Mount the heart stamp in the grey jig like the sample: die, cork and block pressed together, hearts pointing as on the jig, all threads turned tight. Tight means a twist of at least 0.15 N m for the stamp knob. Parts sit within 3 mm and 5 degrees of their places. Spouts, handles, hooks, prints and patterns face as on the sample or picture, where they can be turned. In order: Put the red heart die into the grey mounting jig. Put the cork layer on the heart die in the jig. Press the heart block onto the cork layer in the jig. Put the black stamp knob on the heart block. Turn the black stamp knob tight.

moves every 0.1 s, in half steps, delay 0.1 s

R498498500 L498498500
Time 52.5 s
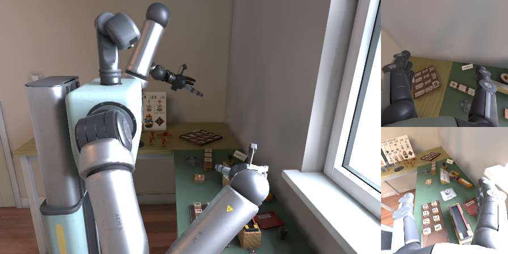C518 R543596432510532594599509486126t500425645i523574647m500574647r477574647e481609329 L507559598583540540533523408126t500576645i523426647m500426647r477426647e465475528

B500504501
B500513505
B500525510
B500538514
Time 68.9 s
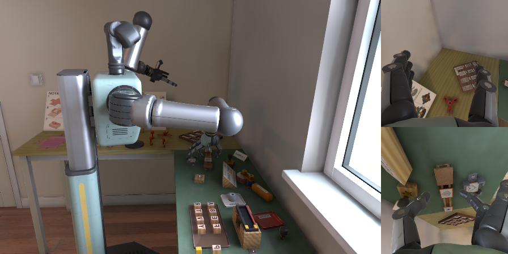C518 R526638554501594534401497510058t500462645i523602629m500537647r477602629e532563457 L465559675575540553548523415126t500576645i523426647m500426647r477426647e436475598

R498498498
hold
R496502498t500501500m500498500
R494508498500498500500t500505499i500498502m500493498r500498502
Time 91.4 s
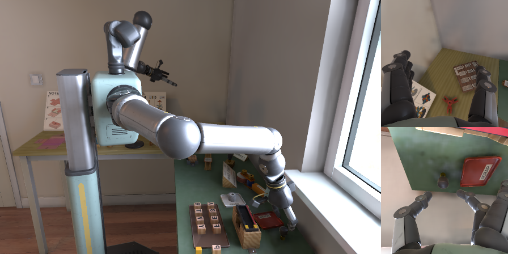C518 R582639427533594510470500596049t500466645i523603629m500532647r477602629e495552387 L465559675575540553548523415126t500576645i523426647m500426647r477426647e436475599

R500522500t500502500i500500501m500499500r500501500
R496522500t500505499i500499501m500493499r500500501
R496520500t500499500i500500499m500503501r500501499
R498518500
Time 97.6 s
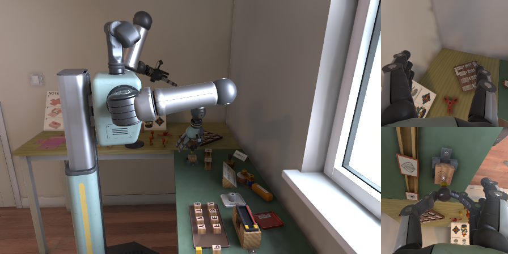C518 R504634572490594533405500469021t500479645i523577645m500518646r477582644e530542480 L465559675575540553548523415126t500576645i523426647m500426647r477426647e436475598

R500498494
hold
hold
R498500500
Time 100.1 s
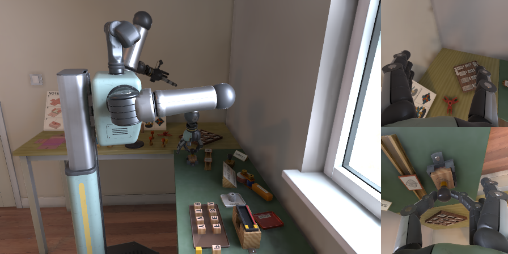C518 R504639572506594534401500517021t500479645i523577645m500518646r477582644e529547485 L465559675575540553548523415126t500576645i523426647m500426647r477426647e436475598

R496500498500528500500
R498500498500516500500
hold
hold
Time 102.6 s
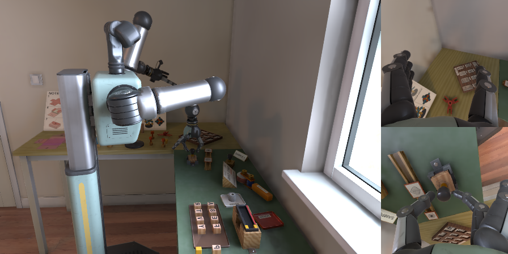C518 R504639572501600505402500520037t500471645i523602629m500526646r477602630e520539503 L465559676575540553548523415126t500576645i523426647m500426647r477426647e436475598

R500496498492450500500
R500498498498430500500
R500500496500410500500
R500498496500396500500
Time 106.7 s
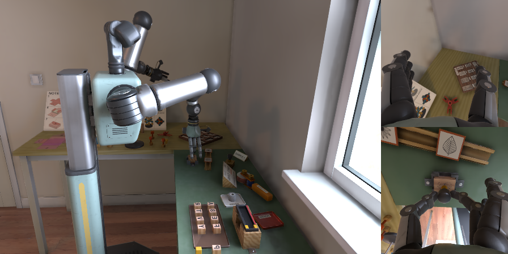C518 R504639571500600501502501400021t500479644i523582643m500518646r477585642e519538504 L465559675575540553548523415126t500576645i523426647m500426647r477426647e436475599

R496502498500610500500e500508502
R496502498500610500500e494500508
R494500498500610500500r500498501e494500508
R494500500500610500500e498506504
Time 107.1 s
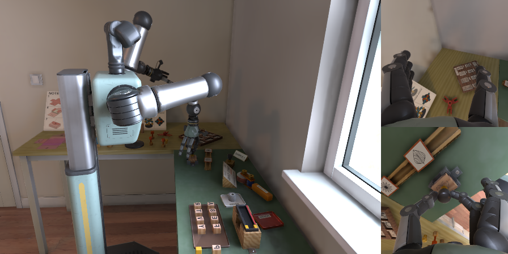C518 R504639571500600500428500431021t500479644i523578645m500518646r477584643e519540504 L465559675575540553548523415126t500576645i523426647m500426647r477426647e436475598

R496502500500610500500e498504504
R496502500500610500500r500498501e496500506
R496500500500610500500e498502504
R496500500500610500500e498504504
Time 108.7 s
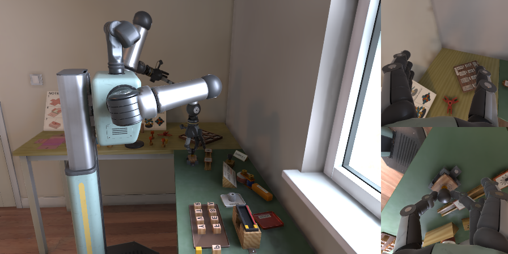C518 R504639572500600500567500574021t500479644i523578645m500518646r477582644e519541505 L465559675575540553548523415126t500576645i523426647m500426647r477426647e436474599

hold
hold
R498500496500498500500t500506498m500491497
R498498496500494500500t500499500m500499500
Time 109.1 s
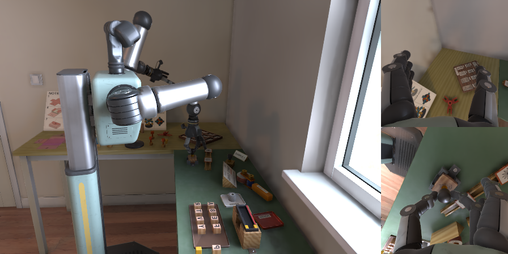C518 R504639572500600500569500572021t500479644i523578645m500518646r477582644e519542505 L465559675575540553548523415126t500576645i523426647m500426647r477426647e436474599

R498498498500490500500m500501500
R498498498500484500500t500499500
R498496498502466500500t500499500m500501500
R498496498502444500500t500499500i500502499m500501500r500501499
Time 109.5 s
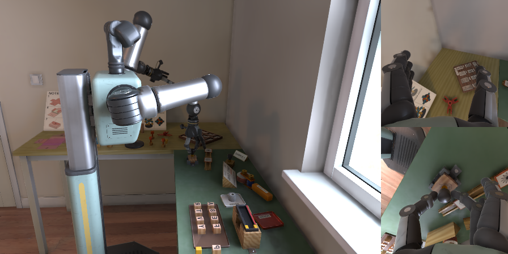C518 R504639572500600500557500582025t500477645i523578645m500520646r477582644e519540505 L465559675575540553548523415126t500576645i523426647m500426647r477426647e436474599

R500498498500418500500t500495500m500504500e490474507
R498498498500400500500
R498498498500394500500t500497500i500505498r500505498
R498498498500394500500i500514493m500502500r500511493e484466509
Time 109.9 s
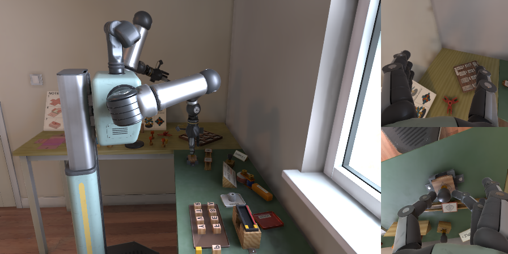C518 R504639572500600500492500600033t500473645i523580644m500524646r477584643e517535506 L465559675575540553548523415126t500576645i523426647m500426647r477426647e436475598

R498498496500394500500i500516490m500502500r500513491
R500498496500392500500t500499500i500514490r500511492
R500498498500392500500i500511492r500511492e481470511
R498498498500392500500
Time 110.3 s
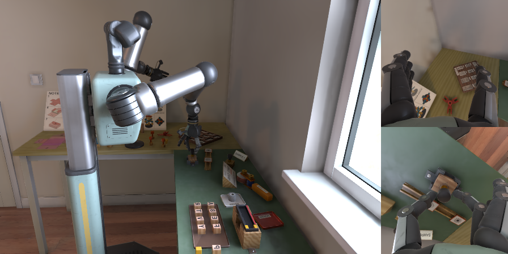C518 R504639572500600500422500563035t500473645i523598633m500525646r477598633e513527508 L465559675575540553548523415126t500576645i523426647m500426647r477426647e436475598

R498498496500394500500i500504496r500504496e490488507
R498498496500394500500e502502498
R500498498500394500500i500502498r500501499e506510498
R500498498500394502500i500502498r500504496
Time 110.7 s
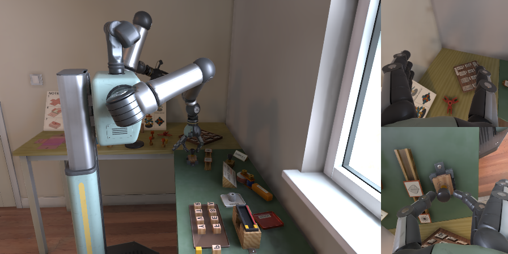C518 R504639572500600500401500488035t500472645i523599632m500525646r477599632e512526508 L465559675575540553548523415126t500576645i523426647m500426647r477426647e436475598

R500498498500394502500r500504496e500500500
R498498498502394500500r500504496e500500500
R500500496502392500500e500500500
R500498496500392500500i500503498e502504500
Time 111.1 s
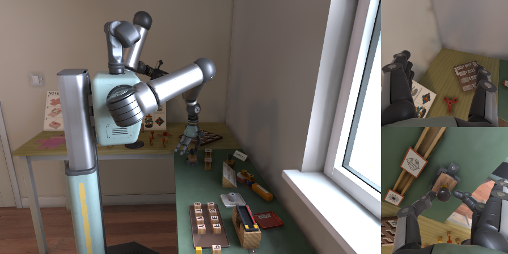C518 R504639572500600500440500420035t500472645i523598633m500525646r477600632e512525508 L465559675575540553548523415126t500576645i523426647m500426647r477426647e436475598

R500498498500394500500e500504502
R500498498500392500500i500504496e498500502
R500498498500392500500e498500502
R500498498500394500500e500502502
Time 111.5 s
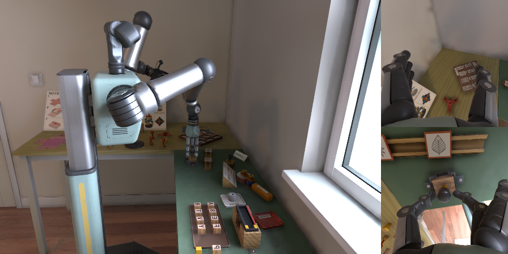C518 R504639572499600500516500401035t500472645i523601630m500525646r477600632e512525508 L465559675575540553548523415126t500576645i523426647m500426647r477426647e436475598

R500498498502392500500e500502502
R498500498502392500500e500502500
R498500496500394500500e498502502
R500498498500392500500e500504502
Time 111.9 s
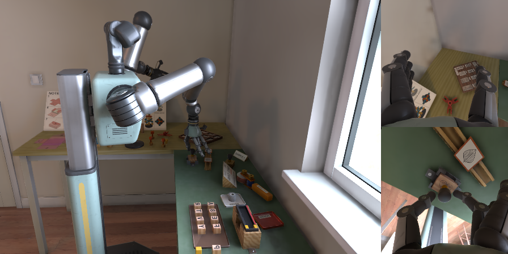C518 R504639571500600500583500444035t500472645i523602629m500525646r477600632e512525508 L465559675575540553548523415126t500576645i523426647m500426647r477426647e436475598

R500498498500394500500
R498498498500398500500
R498498498500414500500
R498498498502438500500
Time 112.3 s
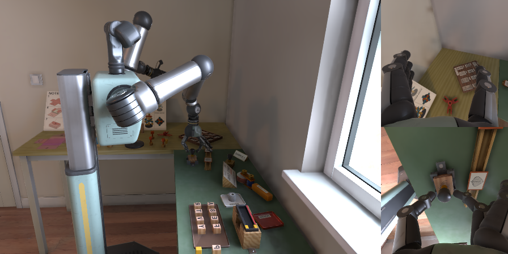C518 R504639572500600500599500514035t500472645i523602629m500525646r477600632e509522510 L465559675575540553548523415126t500576645i523426647m500426647r477426647e436475598

R500498498502466500500
hold
hold
hold
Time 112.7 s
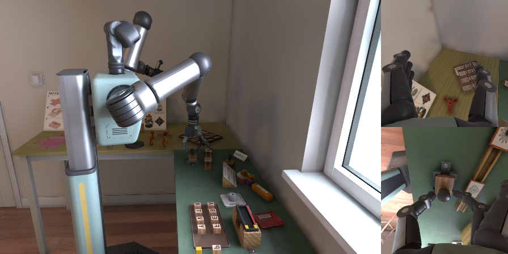C518 R505639572500600500596500529035t500472645i523602629m500525646r477600632e508520510 L465559675575540553548523415126t500576645i523426647m500426647r477426647e436475598

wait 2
R498498496500502500500t500503500m500498500r500503497
R498498496500504500500t500506500m500494500
R498498498500506500500t500510500m500491500
R498500498500510500500t500501500m500499500r500503497
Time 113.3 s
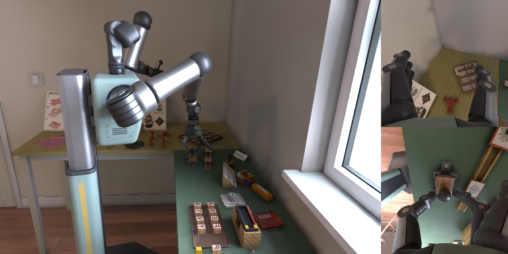C518 R504639572500600500596500527029t500476645i523602629m500522646r477599632e508521510 L465559675575540553548523415126t500576645i523426647m500426647r477426647e436475598

R498502498500522500500t500505499i500498502m500493498r500502498
R498502496500534500500t500509497i500495504m500486495r500499501
R498502496500552500500t500512496i500494505m500482494r500496503
R498500496500568500500i500494505m500483494r500494504
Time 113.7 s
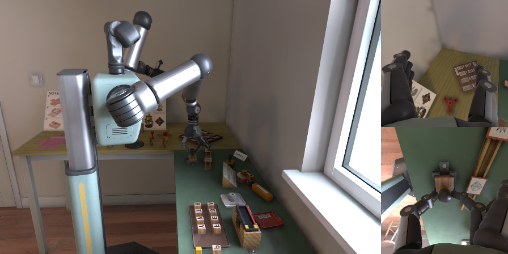C518 R504639572500600500600500506022t500479644i523600631m500519646r477597634e510523509 L465559675575540553548523415126t500576645i523426647m500426647r477426647e436475598

R498500496500584500500t500512496i500494505m500482494r500494504
R498500496500598500500i500493505r500493504
R498500496500604500500t500511496i500493504r500493504
R498500496500602500500i500493504r500493504
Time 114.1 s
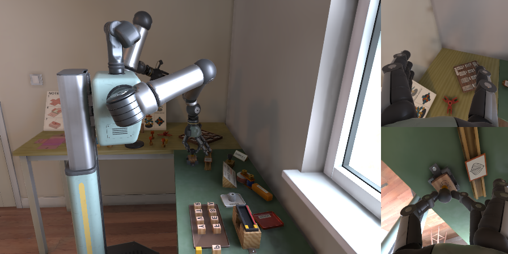C518 R504639572500600500583500444021t500480644i523592637m500519646r477590639e514529507 L465559675575540553548523415126t500576645i523426647m500426647r477426647e436475598

R496502496500602500500i500493504r500493504
R496502496500604500500i500493504r500493504
R496500496500604500500i500493504r500493503
R496500496500604500500i500494503
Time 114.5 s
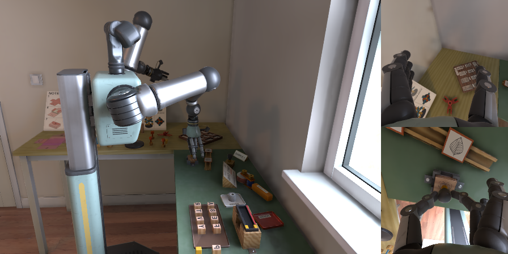C518 R504639571500600500520500402021t500480644i523584642m500519646r477582643e518537505 L465559675575540553548523415126t500576645i523426647m500426647r477426647e436475598

R498500496500604500500i500495503r500497501
R498502498500604500500e498510506
R496502498500602500500
R496500498500602500500e496502506
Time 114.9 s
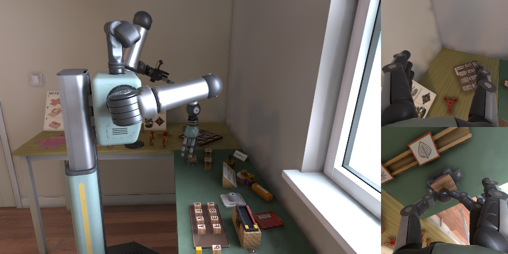C518 R504639571500600500445500416021t500480644i523579645m500519646r477578645e519540504 L465559675575540553548523415126t500576645i523426647m500426647r477426647e436474599

R496500498500604500500e496504506
R496502500500604500500e494500508
R496502500500604500500e498504504
R496500500500604500500e498498502
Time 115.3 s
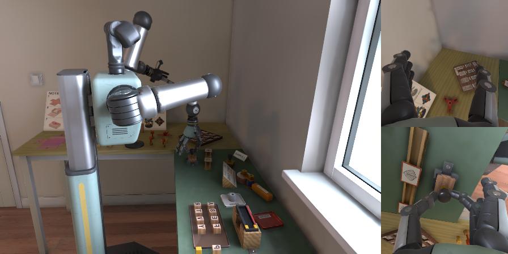C518 R504639571500600500402500479021t500480644i523578645m500518646r477578645e519540505 L465559675575540553548523415126t500576645i523426647m500426647r477426647e436475598

R498500500500604500500e498504504
R498500500500604500500e496500506
R498502500502604500500e498498502
R498502500502606500500e498498502
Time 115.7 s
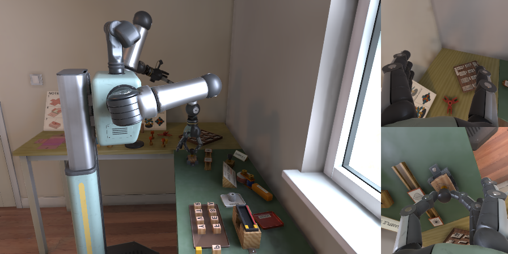C518 R504639572500600500416500554021t500479644i523578645m500518646r477578645e519540505 L465559675575540553548523415126t500576645i523426647m500426647r477426647e436475599

R500500500500604500500e500506502
R500500500500604500500e500506502
R500502500502604500500e500502500
R500502498502604500500e498498502
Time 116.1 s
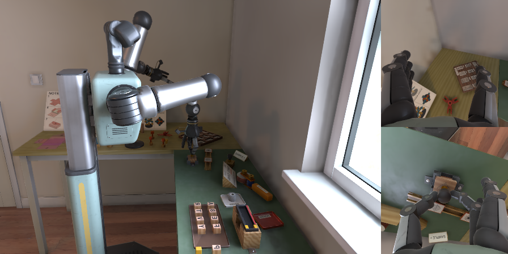C518 R504639572500600500478500597021t500479644i523578645m500518646r477578645e519540505 L465559675575540553548523415126t500576645i523426647m500426647r477426647e436475599

R500500498500604500500
R502500498500600500500e500502500
R502500498500584500500
R500500498500562500500
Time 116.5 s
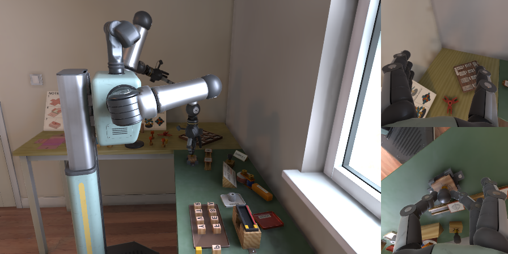C518 R504639572500600500550500586021t500479644i523578645m500518646r477578645e519541505 L465559675575540553548523415126t500576645i523426647m500426647r477426647e436475598

R500502498500534500500e500506502
R500500498
hold
hold
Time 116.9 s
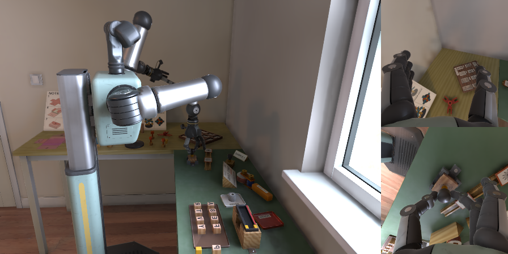C518 R504639572500600500568500573021t500479644i523578645m500518646r477578645e519541505 L465559675575540553548523415126t500576645i523426647m500426647r477426647e436475598

R500500498500496500500t500509497m500487495
R500498498500494500500t500503499m500496499
R500498498500490500500t500499500m500501500
R498496496500484500500
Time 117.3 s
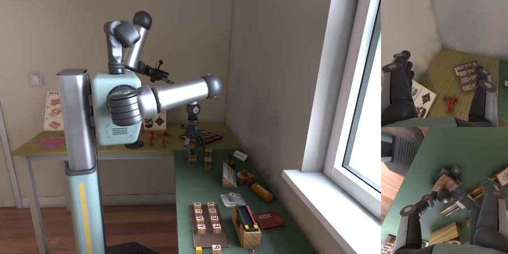C518 R504639572500600500566500575023t500478645i523578645m500519646r477578645e519541505 L465559675575540553548523415126t500576645i523426647m500426647r477426647e436475598

R498496496500464500500t500499500m500501500
R500498498500442500500
R498498498502418500500t500497500i500502499m500503500r500502499
R498498498502402500500t500495500m500504500e488470507
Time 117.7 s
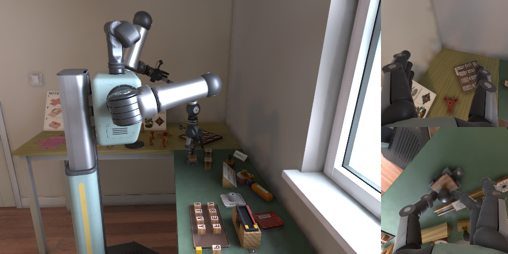C518 R504639572500600500538500593026t500477645i523578645m500520646r477578645e518538505 L465559675575540553548523415126t500576645i523426647m500426647r477426647e436475598

R500498498500396500500t500496500
R500498498500394500500i500512493m500503500r500511494
R498498498500394500500i500514492r500514492e483466511
R498498498500394500500i500515491r500517489
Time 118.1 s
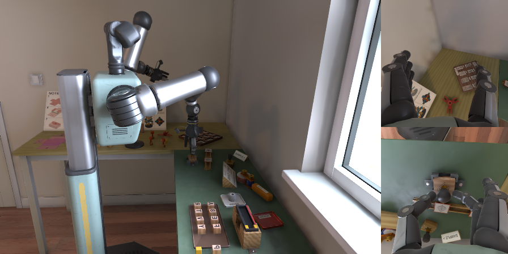C518 R504639572500600500461500592034t500473645i523585642m500524646r477584642e515531507 L465559675575540553548523415126t500576645i523426647m500426647r477426647e436475598

R498498496500394500500i500513491r500513491
R498498496500392500500i500509493m500501500r500510493
R500498498500392500500i500506495r500506495e492490504
R500498498500392500500e500504502
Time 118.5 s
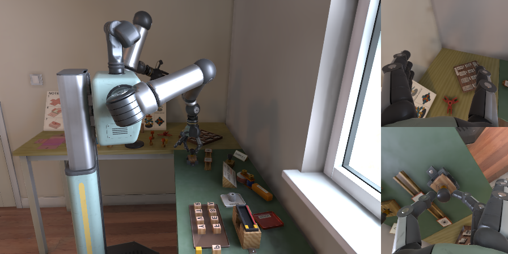C518 R504639572500600500407500536035t500473645i523600632m500525646r477600631e512525508 L465559675575540553548523415126t500576645i523426647m500426647r477426647e436475598

R500498496500394500500i500502498r500502499e502506500
R500498496500394500500e498498502
R498498498500392500500e498500502
R498498498500392500500i500502498e502508502
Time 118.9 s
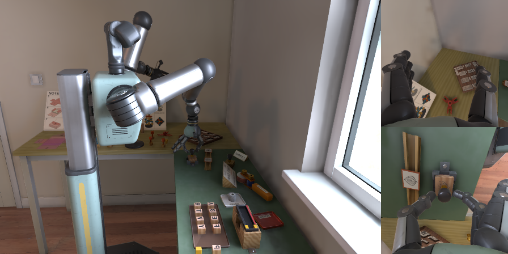C518 R504639571500600500409500458035t500473645i523601631m500526646r477603629e512525508 L465559675575540553548523415126t500576645i523426647m500426647r477426647e436475598

R498500498500392500500i500503497
R500498498500394500500e498500502
R500498496500394500500e500502500
R500500496500394500500e500500500
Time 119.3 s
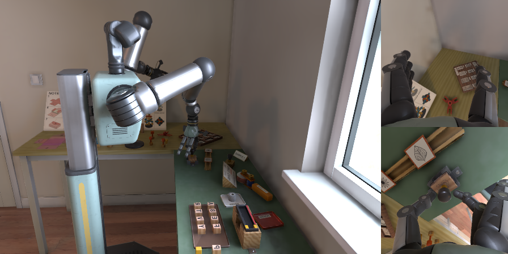C518 R504639571500600500468500405035t500473645i523600631m500526646r477603629e512526508 L465559675575540553548523415126t500576645i523426647m500426647r477426647e436475598

R500498498500394500500e502504500
R500498498500394500500e500502502
R500498498500392500500e500500500
R498498498500394500500e502506500
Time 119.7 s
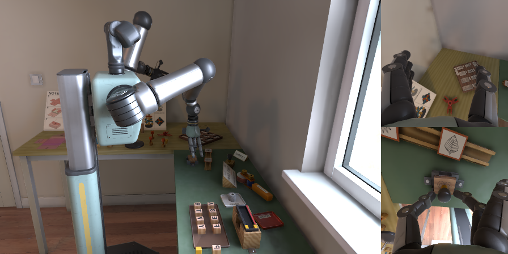C518 R504639571500600500546500411035t500473645i523600631m500526646r477603629e512525508 L465559675575540553548523415126t500576645i523426647m500426647r477426647e436475598

R498498498500392500500e500504502
R500498498500392500500e498498502
R500498498500394500500
R498500498500396500500
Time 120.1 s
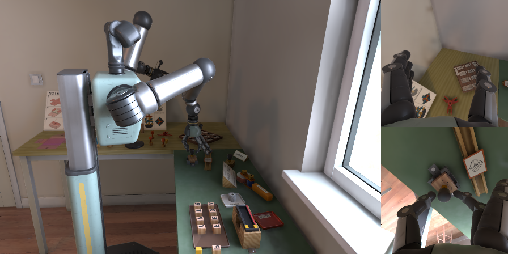C518 R504639571500600500596500472035t500473645i523600631m500526646r477603629e511524509 L465559675575540553548523415126t500576645i523426647m500426647r477426647e436475598

R498498498500414500500
R498498498500438500500
R500498498500466500500
hold
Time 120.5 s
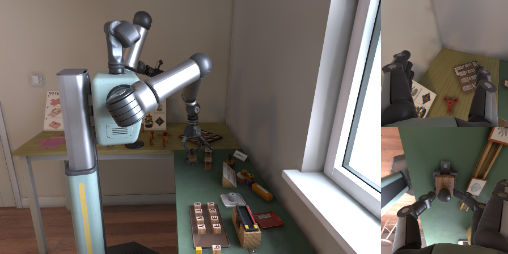C518 R504639572500600500596500528035t500473645i523600631m500526646r477603629e508520511 L465559675575540553548523415126t500576645i523426647m500426647r477426647e436475598

hold
R498498498502500502500
hold
R498498496500500500500
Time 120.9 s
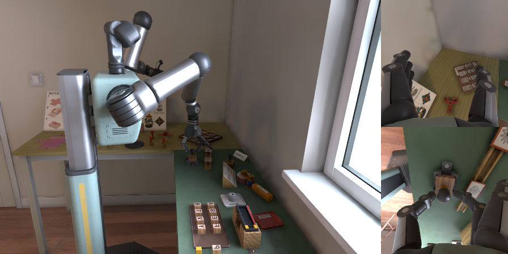C518 R504639572500600500595500530035t500473645i523600631m500526646r477603629e508520510 L465559675575540553548523415126t500576645i523426647m500426647r477426647e436475598

Rt500501500i500502498
R498500498500502500500t500505500m500496500
R498500498500504500500t500508500m500492500
R498498498500506500500t500510500i500503497m500489500
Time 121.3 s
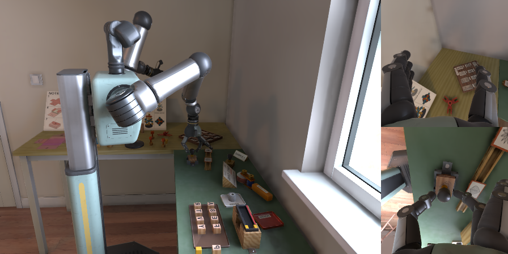C518 R504639572500600500596500529032t500475645i523599632m500524646r477603629e508521510 L465559675575540553548523415126t500576645i523426647m500426647r477426647e436475598

R498498498500510500500t500503499i500503497m500496499r500499501
R500500496500522500500t500511496i500501499m500484494r500497503
R500502496500534500500t500520491i500498502m500470485r500494505
R500502496500552500500t500525488i500495504m500464480r500493506
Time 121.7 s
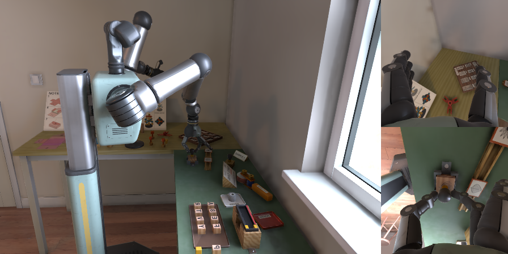C518 R504639572499600500599501517022t500480644i523598633m500519646r477601631e509522510 L465559675575540553548523415126t500576645i523426647m500426647r477426647e436475598

R500500496500568498500i500494504r500493505
R498500496500586498500t500525488i500494504m500464480r500494505
R498500496500598500500i500494504r500493505
R498500496500602500500i500493504r500493504
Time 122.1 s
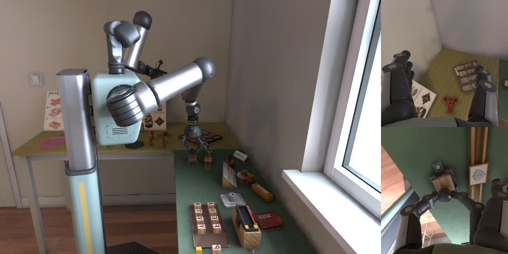C518 R504640571500600500592500462020t500481644i523591638m500518645r477593637e513528508 L465559675575540553548523415126t500576645i523426647m500426647r477426647e436475598

R498502496500602500500i500493504r500495503
R498502496500604500500i500494503r500496503
R498502494500604500500i500494503r500494503
R496502494500604500500i500494503r500496502
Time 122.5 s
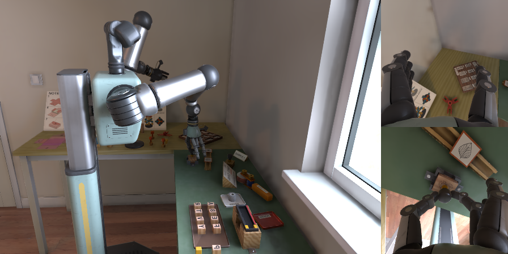C518 R504640571500600500540500408020t500481644i523584642m500518645r477587641e517535505 L465559675575540553548523415126t500576645i523426647m500426647r477426647e436475598

R496502494500604500500i500495502r500499500
R496502496498602500500r500498501
R496502496498604500500e500516504
R494502496500604500500e498504504
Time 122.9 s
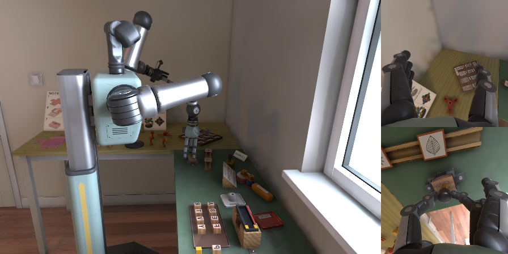C518 R504640572500600500464500407020t500481643i523578645m500518645r477583643e519540504 L465559675575540553548523415126t500576645i523426647m500426647r477426647e436475598

R494502496500602500500e496494504
R494502496498602500500
R494502496498604502500e496502506
R494502498500604502500
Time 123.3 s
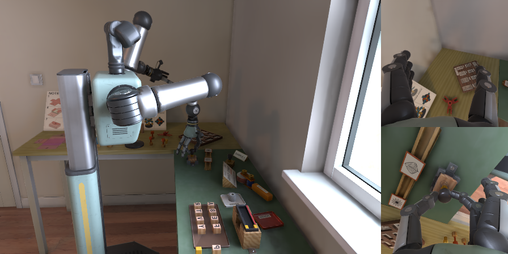C518 R504640571500600500409501458020t500481643i523578645m500518645r477581644e519540505 L465559675575540553548523415126t500576645i523426647m500426647r477426647e436475598

R494502498500604500500e496502506
R494502498500602500500e496502506
R494502498500602502500e496496504
R496502500500602502500
